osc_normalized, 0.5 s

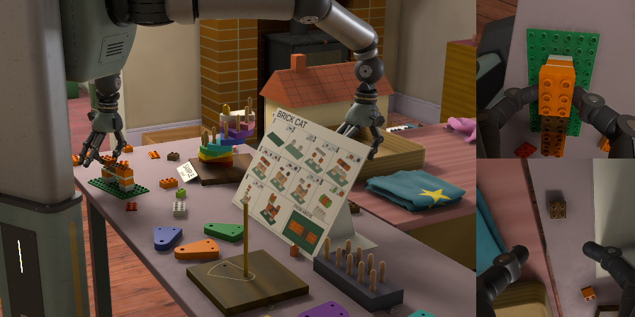R 501 -586 162, -7 4 -100, -79 61 8, 53, tips 0 -36 145, 23 102 129, 0 35 146, -23 102 129. L 331 150 83, -7 2 -100, 95 -31 -8, 25, tips 0 22 144, 23 -79 145, 0 -20 145, -23 -87 141. Base. Camera -1201 -1186 757, 82 47 -32, 50 -87 -1

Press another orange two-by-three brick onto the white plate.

[-0.082, 0.029, -0.564, 0.002, 0.000, -0.067, 0.14, 0.000, 0.000, 0.000, 0.000, 0.000, 0.000, 0.000, 0.000, 0.000, 0.000, 0.000, 0.000, 0.000, 0.000, 0.000, 0.000, 0.000, 0.000, 0.83, 0.000, 0.000, 0.000, 0.000, 0.000, 0.000, 0.000, 0.000, 0.000, 0.000, 0.000, 0.000, 0.000, 0.000, 0.000]
